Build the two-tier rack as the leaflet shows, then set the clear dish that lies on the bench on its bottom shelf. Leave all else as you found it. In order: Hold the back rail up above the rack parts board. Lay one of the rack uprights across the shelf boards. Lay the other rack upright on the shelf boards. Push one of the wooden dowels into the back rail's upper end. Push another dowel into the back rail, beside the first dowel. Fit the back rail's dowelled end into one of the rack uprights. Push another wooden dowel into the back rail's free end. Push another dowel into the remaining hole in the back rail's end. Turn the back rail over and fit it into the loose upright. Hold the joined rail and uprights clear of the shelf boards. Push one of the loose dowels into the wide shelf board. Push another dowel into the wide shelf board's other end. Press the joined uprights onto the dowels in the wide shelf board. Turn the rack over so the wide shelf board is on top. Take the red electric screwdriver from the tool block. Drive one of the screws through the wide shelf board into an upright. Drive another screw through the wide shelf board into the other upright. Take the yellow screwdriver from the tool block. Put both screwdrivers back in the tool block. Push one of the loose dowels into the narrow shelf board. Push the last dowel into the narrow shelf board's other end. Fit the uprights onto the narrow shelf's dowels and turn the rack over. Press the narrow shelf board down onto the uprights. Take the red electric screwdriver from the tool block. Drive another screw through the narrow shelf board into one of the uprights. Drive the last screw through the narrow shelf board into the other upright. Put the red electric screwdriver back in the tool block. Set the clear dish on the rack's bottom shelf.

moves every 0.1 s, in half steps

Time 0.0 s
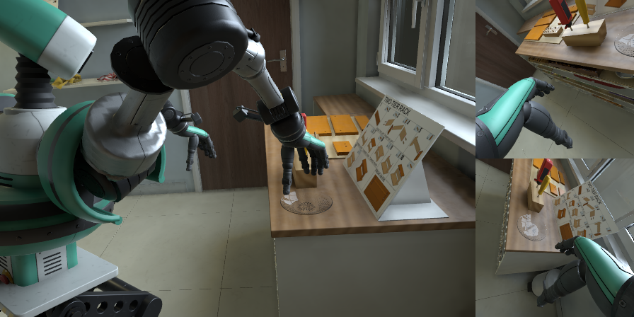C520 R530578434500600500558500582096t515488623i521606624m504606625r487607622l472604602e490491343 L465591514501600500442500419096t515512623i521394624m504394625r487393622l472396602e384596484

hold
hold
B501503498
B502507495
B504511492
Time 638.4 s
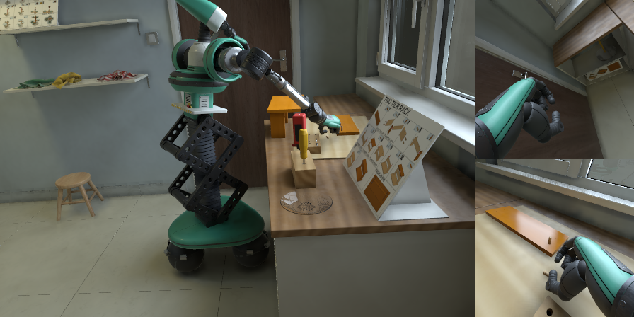C520 R599621647505587549598486514007t518531607i518563607m507543574r490540566l479539560e517528588 L507541828493598516404498473007t517469606i518437608m507457574r490460566l479461559e422546821

R492510493510524522500
R492510496508520519500
R495506497507516515500
R496504498503508510500t499499499
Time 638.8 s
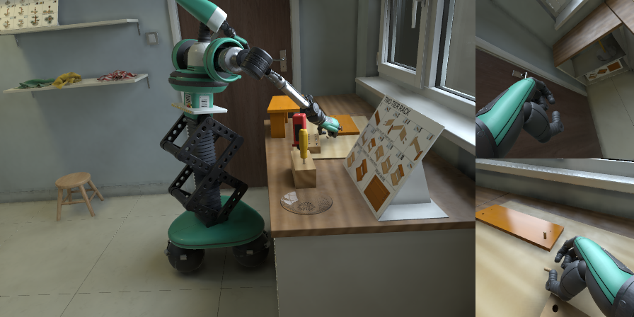C520 R597623646500584554600499500007t518531607i518563607m507543574r490540566l479539560e518528588 L507541828493598516404498473007t517469606i518437608m507457574r490460566l479461559e422546821

R499502498501504504500
hold
hold
Rt500499501
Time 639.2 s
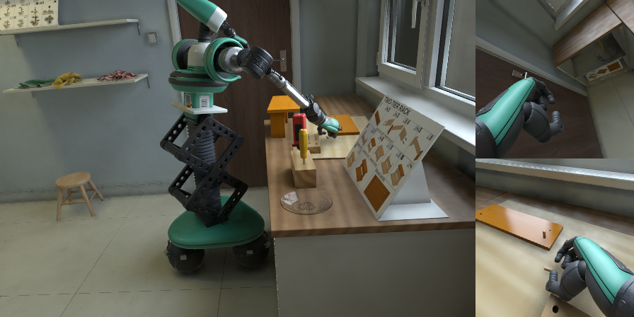C520 R597623646500584554600500499008t517531606i518563607m507543574r490540566l479539560e518528588 L507541828493598516404498473007t517469606i518437608m507457574r490460566l479461559e422546821

hold
hold
hold
hold
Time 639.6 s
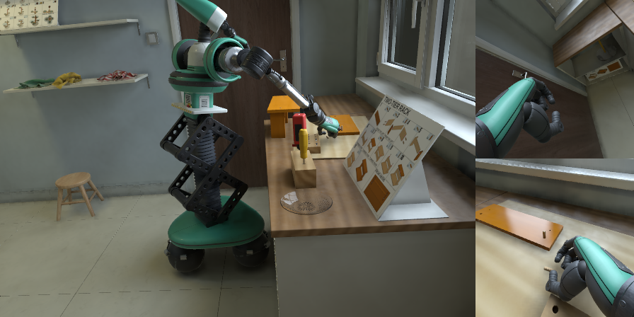C520 R597623646500584554600500499008t517530606i518563607m507543574r490540566l479539560e518528588 L507541828493598516404498473007t517469606i518437608m507457574r490460566l479461559e422546821

hold
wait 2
R499504498t500501500i500499500
R499510498502500499500t501505498i501496498m500500499r500500499l500500498
R502514499t501508497i501493497m500500497r500500497l500500497
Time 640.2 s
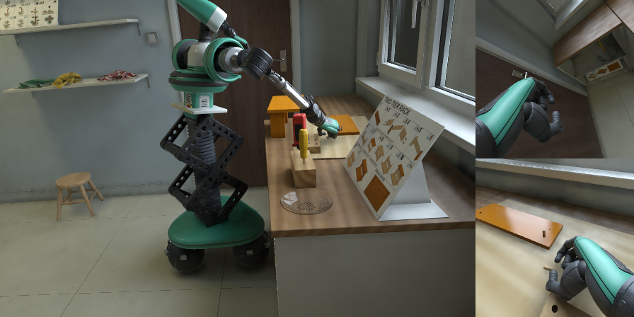C520 R597624646500584554600500499006t518532606i518562607m507543573r490540565l479539559e518529588 L507541828493598516404498473007t517469606i518437608m507457574r490460566l479461559e422546821

R503514500t500499501i500500501m499500501r500500501l500500501
R500512500l500500502
R500510500t499496502
R499508498
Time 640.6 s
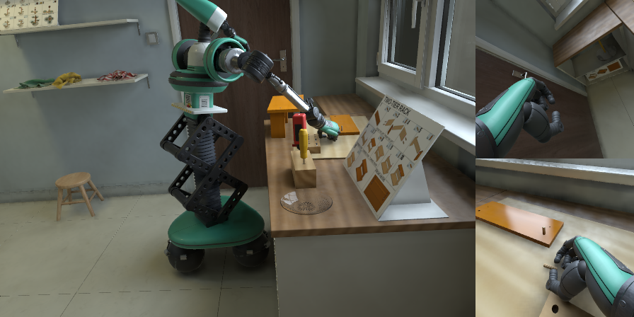C520 R598627646500584555600500499006t518532607i518562608m506543574r490540566l479539560e518531588 L507541828493598516404498473007t517469606i518437608m507457574r490460566l479461559e422546821

R499506498
R499504498
R500504500
Rt500499500
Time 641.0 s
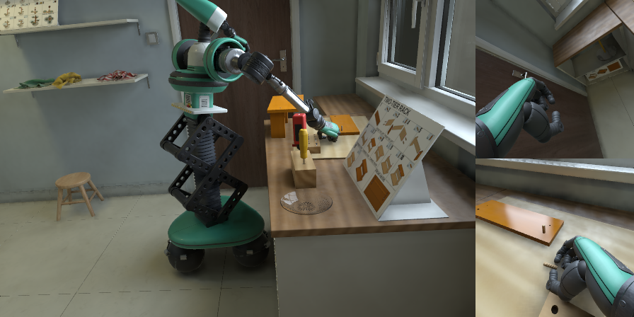C520 R597628646500584555600500499006t517532607i518562608m506543574r490540566l479539560e518532588 L507541828493598516404498473007t517469606i518437608m507457574r490460566l479461559e422546821

hold
Rt500499500
hold
hold
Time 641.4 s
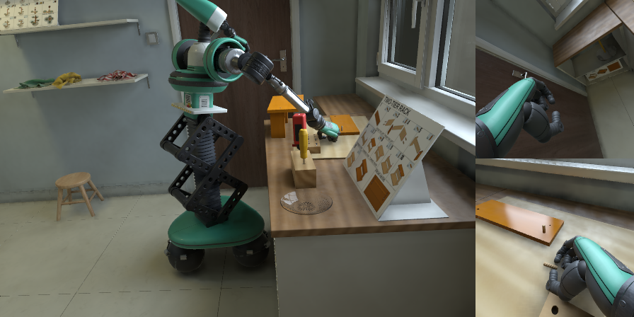C520 R597628646500584555600500499006t517532606i518562608m506543574r490540566l479539560e518532588 L507541828493598516404498473007t517469606i518437608m507457574r490460566l479461559e422546821

hold
Rr499500499
Ri499501500
hold
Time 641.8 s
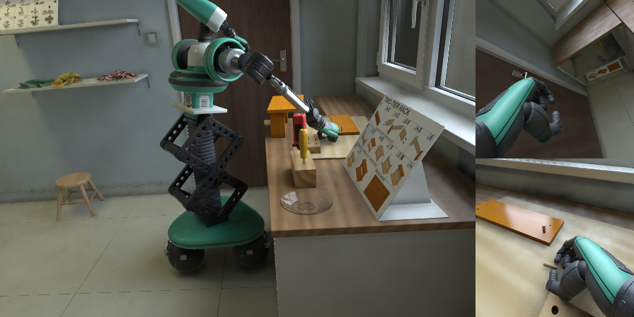C520 R597628646500584554600500499006t517531606i518562608m506543574r490540566l479539560e518532588 L507541828493598516404498473007t517469606i518437608m507457574r490460566l479461559e422546821

R500500497
R502496496497496500500
R502494496494492499500r501500500
R500496500493490498500
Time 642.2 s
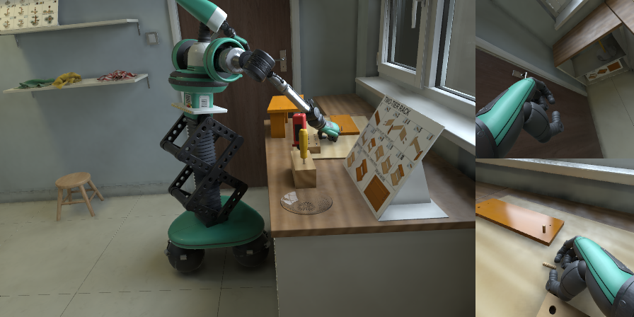C520 R597627645499585553600500502007t517531606i518563608m506543574r490540566l478539560e520530589 L507541828493598516404498473007t517469606i518437608m507457574r490460566l479461559e422546821

R501496502492488499500
R501496502493488501500
R498502501496492501500
R501504502
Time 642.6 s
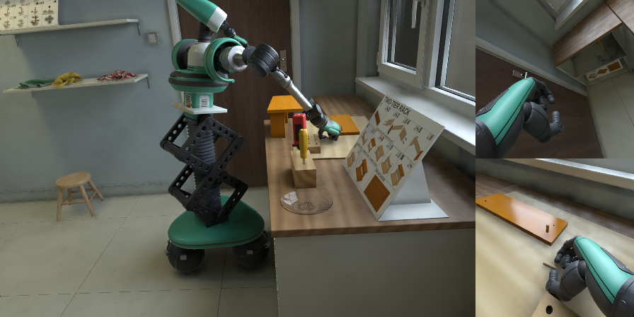C520 R597627645495587548600500510007t517531606i518563608m506543574r490540566l479539560e524526591 L507541828493598516404498473007t517469606i518437608m507457574r490460566l479461559e422546821

hold
R499502498
R499502498
hold
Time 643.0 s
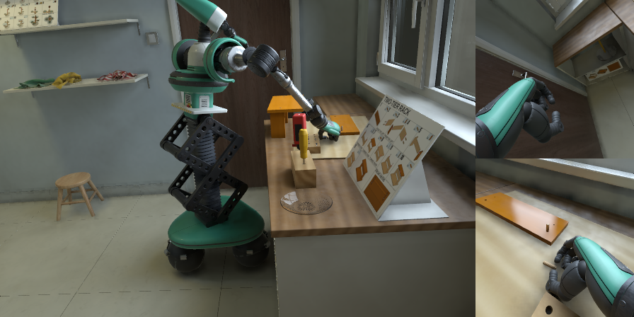C520 R597628645496587548600500510007t517531606i518563608m506543574r490540566l479539560e524527591 L507541828493598516404498473007t517469606i518437608m507457574r490460566l479461559e422546821

hold
hold
R498500501t500503500i500497500
Rt500505500i501495500
Ri501495500
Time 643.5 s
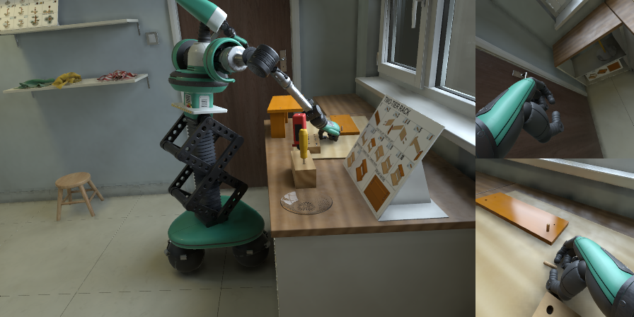C520 R597628646496587548600500510003t518534606i518561608m506543574r490540566l479539560e524527591 L507541828493598516404498473007t517469606i518437608m507457574r490460566l479461559e422546821

Ri501495500
Ri500495500
Rt500501500i500495500
Rt500502500i500497499
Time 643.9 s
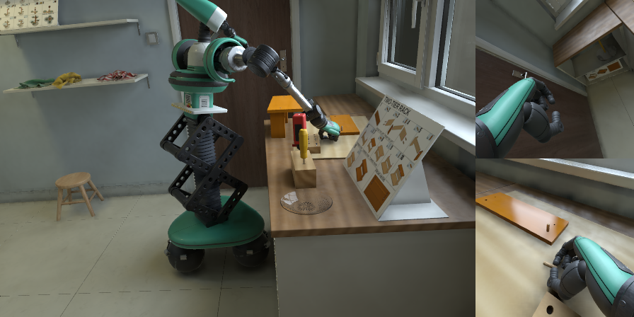C520 R597628646496587548600500510000t517536606i519555609m506543574r490540566l479539560e524527591 L507541828493598516404498473007t517469606i518437608m507457574r490460566l479461559e422546821

R500502500t500500499
Rt501502498i501496497m500500498r500500498l500500498
Rm501500497r500500497l501500497
Rt500503499m500500497
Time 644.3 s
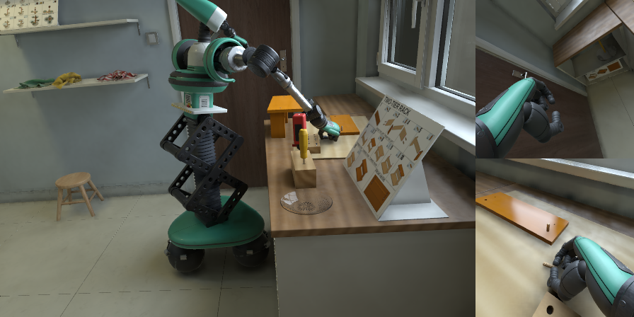C520 R597628646496587548600500510000t518536606i519554608m506543572r490540564l479539558e524527591 L507541828493598516404498473007t517469606i518437608m507457574r490460566l479461559e422546821

Rt500504499i501496499m500500497r500500497l501501497
Ri501496498m500500497r500500497
Rt500502499i500497499m500500497l500500498
Rm500500497r499501498l500500498
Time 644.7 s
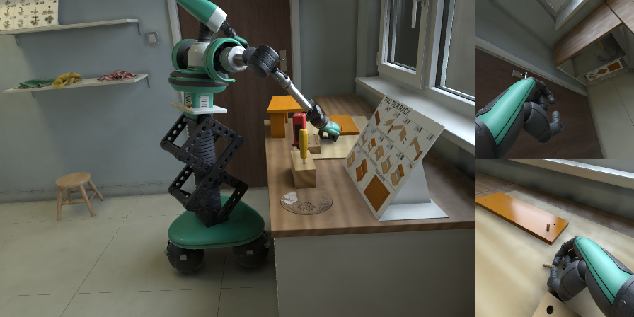C520 R597628646496587548600500510000t518536606i519554608m506543568r491540561l479540555e524527591 L507541828493598516404498473007t517469606i518437608m507457574r490460566l479461559e422546821

Ri500498499m500501498l500501499
R500500500
Ri500497499
hold
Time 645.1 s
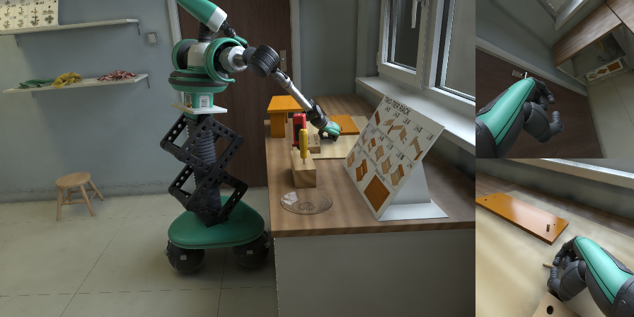C520 R597628646496587548600500510000t518536606i519554608m506544566r490541559l479541554e524527591 L507541828493598516404498473007t517469606i518437608m507457574r490460566l479461559e422546821

Rr500501499
R500496500t501503499i501497498l500500499
R499492498m500500499
R500488500
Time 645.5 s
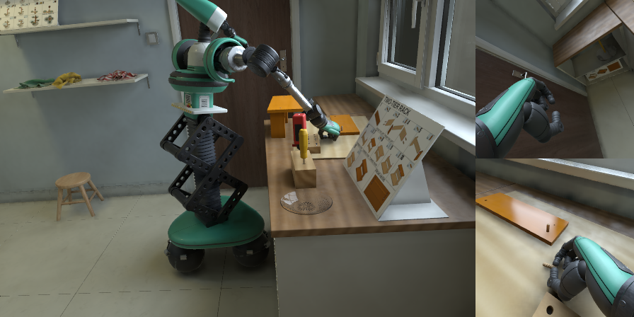C520 R597627645496588548600500510000t518536606i519554608m506544566r490542559l478541553e524526591 L507541828493598516404498473007t517469606i518437608m507457574r490460566l479461559e422546821

R500486500i500498499m500500501r500500501l501500501
R500484500
R500482500t500502499m500500502l500499501
R500488500r500500501
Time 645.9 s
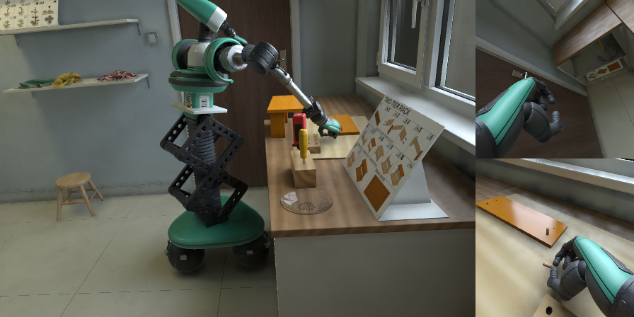C520 R597624645496588548600500510000t518536606i519554608m506544567r490542560l479541554e523523591 L507541828493598516404498473007t517469606i518437608m507457574r490460566l479461559e422546821

hold
hold
hold
R501496504498494494500
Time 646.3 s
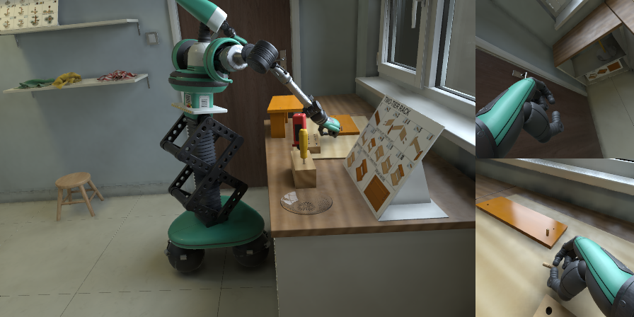C520 R597624645496588548599499510000t518536606i519554608m506544568r490542560l478540554e523523591 L507541828493598516404498473007t517469606i518437608m507457574r490460566l479461559e422546821

R503494510494486487500
R504492515492482481500
R505490516492480478500
R507488518493476475500
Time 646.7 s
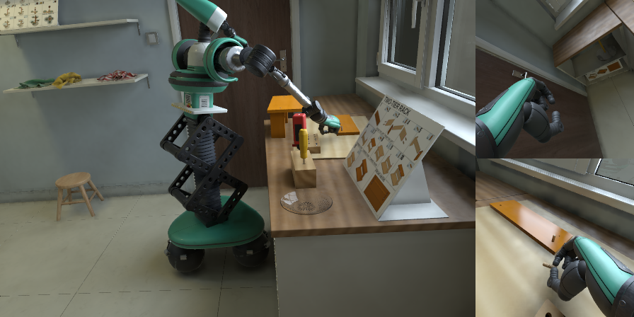C520 R599622648502590543596486524000t518536606i519554608m506544568r490542560l478540554e521526589 L507541828493598516404498473007t517469606i518437608m507457574r490460566l479461559e422546821

R507490518492474473500
R507490518490474472500e491522495 Le500498500
R508490519490474472500
R506488521490474472500
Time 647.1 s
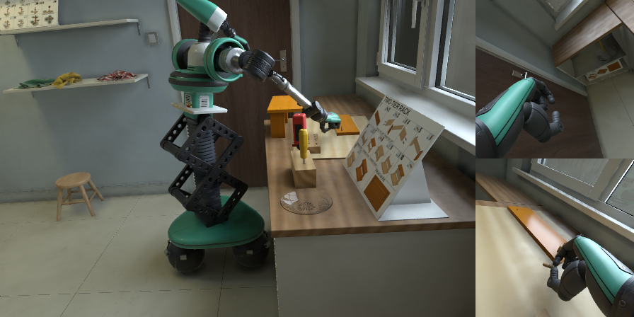C520 R601620652513592538585470544000t518536606i519554608m506544568r490542560l478540554e520530589 L507541828493598516404498473007t517469606i518437608m507457574r490460566l479461559e422546821

R505490519490476475500
R507490518490476475500
R507490518490474472500
R506490521490474472500
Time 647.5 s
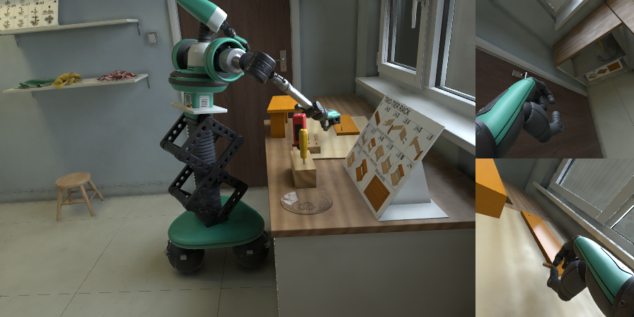C520 R603618656525591534567459561000t518536606i519554608m506544568r490542560l478540554e520532589 L507541828493598516404498473007t517469606i518437608m507457574r490460566l479461559e422546821

R506492521492474473500
R507492518492474473500
R507492518490474472500
R505492519489474473500
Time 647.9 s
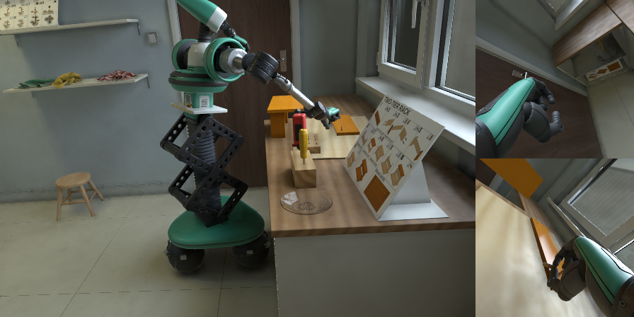C520 R605616660536587533545452575000t518536606i519554608m506544568r490542560l478540554e523533590 L507541828493598516404498473007t517469606i518437608m507457574r490460566l479461559e422546821

R505494519489474473500
R507494518492474473500
R507494518492474473500
R505496519489474473500
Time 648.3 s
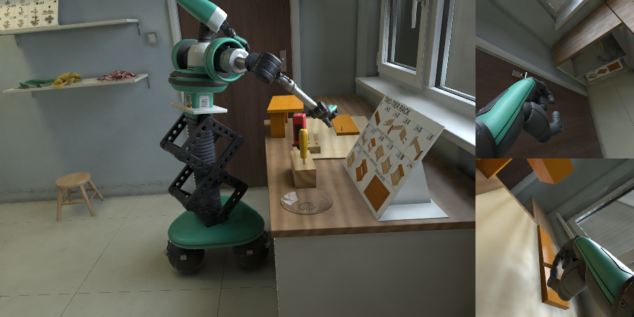C520 R606615664547581535520452585000t518536606i519554608m506544568r490542560l478540554e526533592 L507541828493598516404498473007t517469606i518437608m507457574r490460566l479461559e422546821

R505496519489476473500
R505496519492474473500
R507496518492474473500
R507496518489474473500
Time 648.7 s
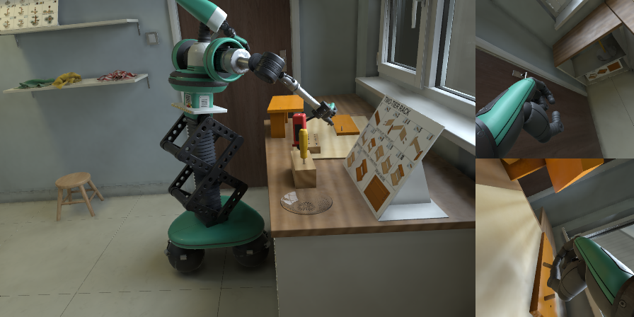C520 R608614668555574539494457590000t518536606i519554608m506544568r490542560l478540554e530534595 L507541828493598516404498473007t517469606i518437608m507457574r490460566l479461559e422546821

R507496518489474473500
R507498518492474473500
R507498518492474473500
R507498518489476473500
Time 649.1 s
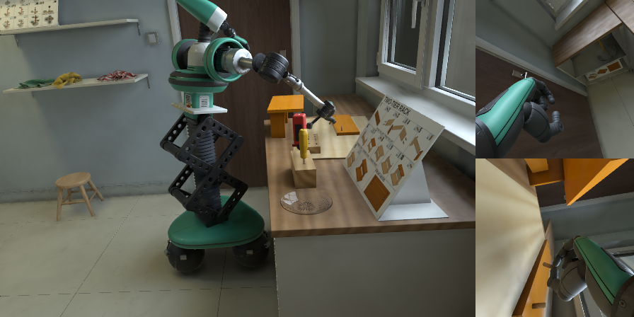C520 R610613672561565545469468589000t518536606i519554608m506544568r490542560l478540554e534534597 L507541828493598516404498473007t517469606i518437608m507457574r490460566l479461559e422546821

R508498522489476473500
R513498541490474475500
R519500562491476476500e543502540
R524502578491478476500
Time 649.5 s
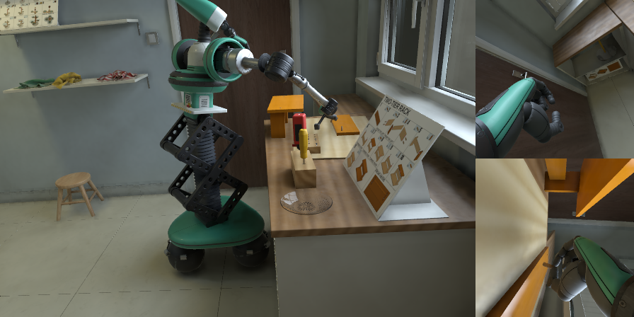C520 R613613683564557552449482584000t518536606i519554608m506544568r490542560l478540554e540535603 L507541828493598516404498473007t517469606i518437608m507457574r490460566l479461559e422546821

R528500586491480476500
R527502588491480479500
R527500588492480481500
R526502587493484482500t500503499i501497498
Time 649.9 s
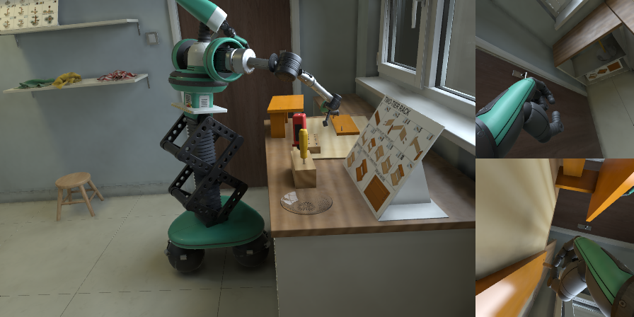C520 R619613702564550558435496576000t518536606i519554608m506544568r490542560l478540554e550537616 L507541828493598516404498473007t517469606i518437608m507457574r490460566l479461559e422546821

R525504582496488488500i501496498r500500499
R523506576498494494500m500500499l501501499
R522504569t500504498m500500498r500500498
R519504559t501505498i501495497m500500497r500501498l500501498e518508555
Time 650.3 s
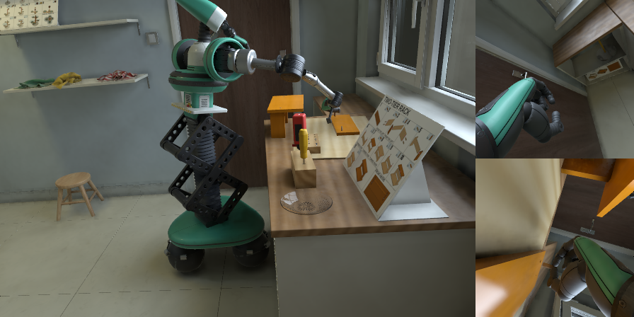C520 R625614718564549560432500573000t518536606i519554608m506544566r490542559l479541553e557541629 L507541828493598516404498473007t517469606i518437608m507457574r490460566l479461559e422546821

R516504551r500501498
R513502541t500503499i500497498m500501498
R509502531t500502499m500500501r500499500l501500501
R507500518m500500502r500499502
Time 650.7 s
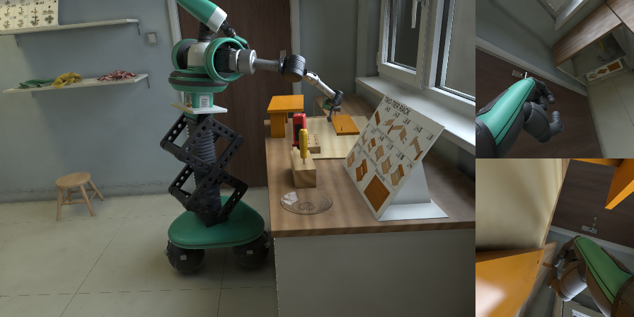C520 R627615726564549560432500573000t518536606i519554608m506544565r490542558l479541553e559542638 L507541829493598516404498473007t517469606i518437608m507457574r490460566l479461559e422546821

Rm500500503l501499502
Rm500500502
hold
R500500500
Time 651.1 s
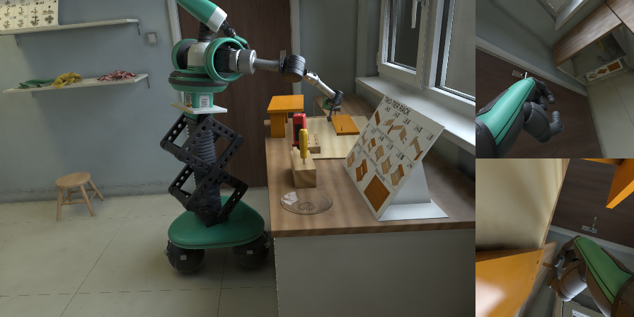C520 R627615726564549560432500573000t518536606i519554608m506544567r490542560l479540554e559543639 L507541828493598516404498473007t517469606i518437608m507457574r490460566l479461559e422546821

R500506500
R500512500
R500512500
R500508500
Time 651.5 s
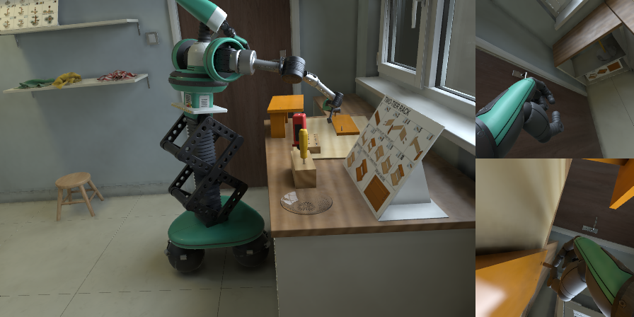C520 R627617726564549560432500573000t518536606i519554608m506544567r490542560l479540554e559544640 L507541828493598516404498473007t517469606i518437608m507457574r490460566l479461559e422546821

R500506500
R500504500
R500502500
R499502498
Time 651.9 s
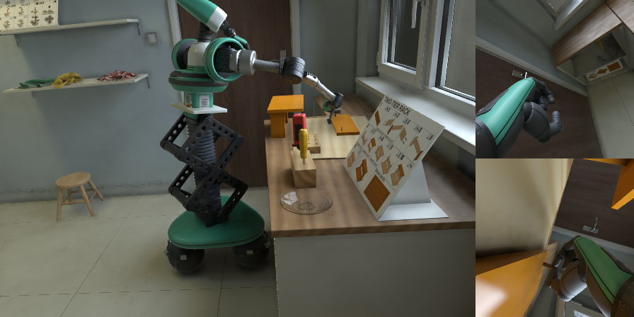C520 R628618726564549560432500573000t518536606i519554608m506544567r490542560l479540554e559545641 L507541828493598516404498473007t517469606i518437608m507457574r490460566l479461559e422546821

R499502498
R500502500
hold
hold
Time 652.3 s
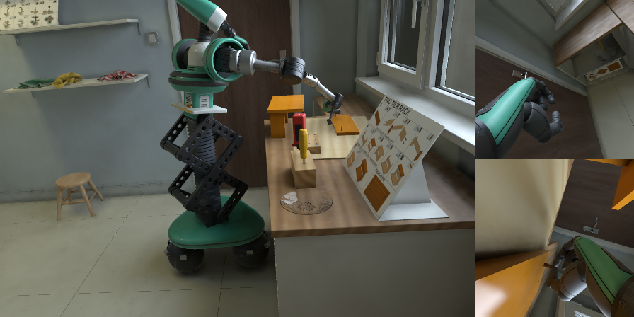C520 R627618726564549560432500573000t518536606i519553608m506544567r490542560l479540554e559545641 L507541828493598516404498473007t517469606i518437608m507457574r490460566l479461559e422546821

hold
R500502500
hold
R499502498
R499504498
hold
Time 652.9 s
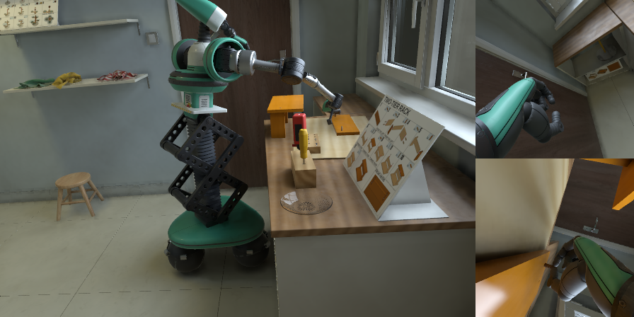C520 R627619726564549560432500573000t517536606i519554608m506544567r490542560l479540554e559545641 L507541828493598516404498473007t517469606i518437608m507457574r490460566l479461559e422546821

R500502500
hold
Rt501504499
Rt501506498i501495498
Rt502509495i502492495m500500499r500500499l500500499
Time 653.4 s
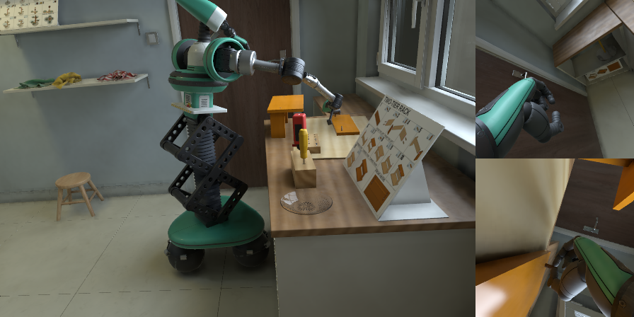C520 R627619726564549560432500573000t517536606i519554608m506544567r490542560l479540554e559545641 L507541828493598516404498473007t517469606i518437608m507457574r490460566l479461559e422546821

Rt502513492i503488492m500500498r500501498l500501498
Rt502515491i502486491m500500497
Rt501511494i501490494r500501498l500501498
Rt502507496i502493496m500501498r499501498
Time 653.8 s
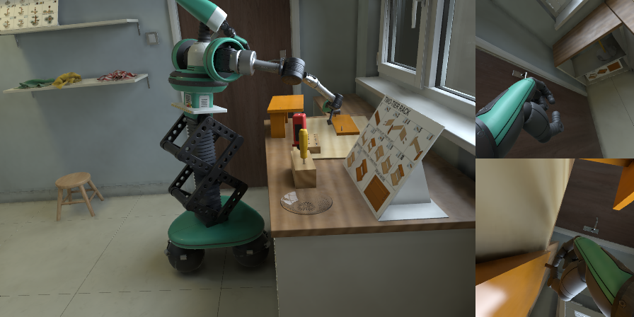C520 R627619726564549560432500573000t518536606i520554608m507544564r490543557l478541552e559545641 L507541828493598516404498473007t517469606i518437608m507457574r490460566l479461559e422546821

Rt501509495i501492495
Rt502510494i501490493m500501499
R500502500t502510495i501491495
R500502500t502507496i502493496
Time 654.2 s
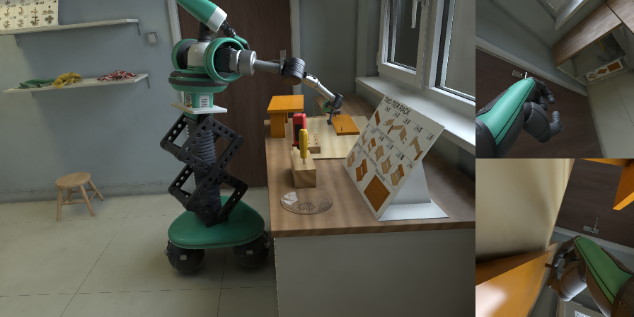C520 R627619726564549560432500573000t518536606i522554609m507545563r490543556l478542551e559545641 L507541828493598516404498473007t517469606i518437608m507457574r490460566l479461559e422546821

R500504500t501508496i500492495
R502506499t501510495i498491494
R501504502t502508495i500492495
R501504502t502508496i501493496
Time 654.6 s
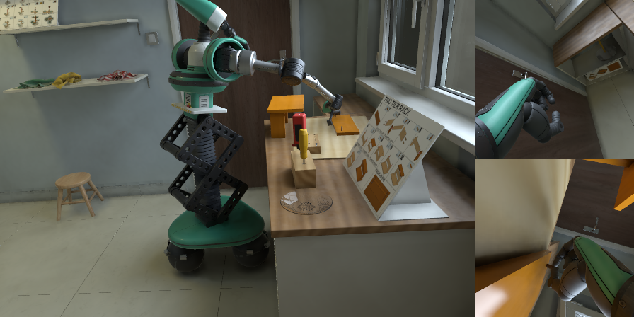C520 R627619726564549560432500573000t517536606i519554608m507545563r490543556l478542551e559546641 L506541828493598516404498473007t517469606i518437608m507457574r490460566l479461559e422546821

Rt503509495i502492495
R500504500t503511495i502490494
Rt503512494i502489493
Rt502514492i501487491
Rt503515491i502486490
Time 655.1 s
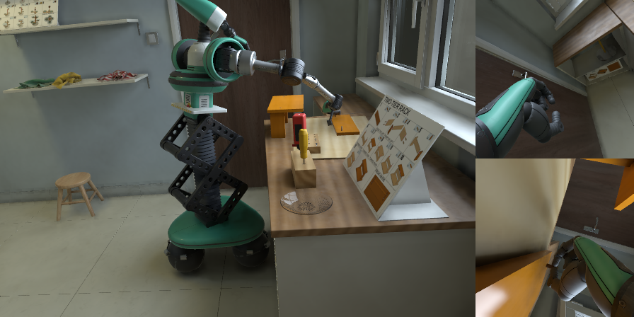C520 R627620726564549560432500573000t518536606i520554608m507545563r490543556l478542551e559546642 L506541828493598516404498473007t517469606i518437608m507457574r490460566l479461559e422546821

Rt503516491i502485490
hold
Rt502512494i502489493
R500502500t501504498i501496498
